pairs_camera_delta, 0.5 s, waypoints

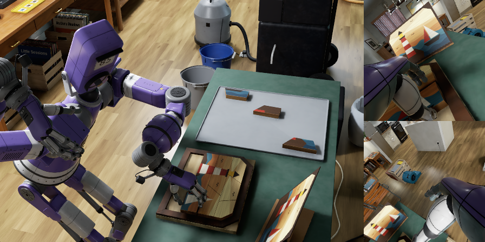R -248 22 1082, 78 24 58, 15 83 -54, 96, tips 15 -12 123, 21 106 124, 4 106 125, -13 107 122. L 28 268 1496, 28 81 51, -91 6 40, 60, tips 15 -9 125, 24 -84 125, 6 -84 125, -10 -41 64. Base. Camera 1151, -4 -80 -59

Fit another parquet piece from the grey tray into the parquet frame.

R: position x=+0 y=+1 z=+0 rotation rx=+0.1 ry=-0.1 rz=-0.1 | L: position x=+7 y=+1 z=-2 grip=-1 thumb thumb_x=+0 thumb_y=-1 thumb_z=+0 index index_x=+0 index_y=+0 index_z=+0 middle middle_x=+0 middle_y=+0 middle_z=+0 ring ring_x=+0 ring_y=+0 ring_z=+1 | base forward=+0 left=+0 turn_left=+0.0
